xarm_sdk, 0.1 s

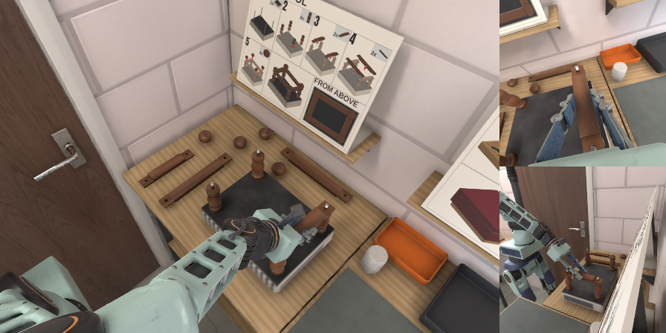R 568 -155 195, 72 0 -70, 0 -100 1, 37. Base. Camera 215 -357 924, 42 46 -79, 73 -68 -1
arm.set_servo_cartesian([567.5, -155.5, 195.5, 179.4, -45.7, 0.4])
arm.set_gripper_position(227)
base.move(0.0, 0.0, 0.0)

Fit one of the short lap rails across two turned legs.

arm.set_servo_cartesian([567.5, -155.3, 195.5, 179.4, -45.7, 0.4])
arm.set_gripper_position(351)
base.move(-0.2, -0.2, 0.0)
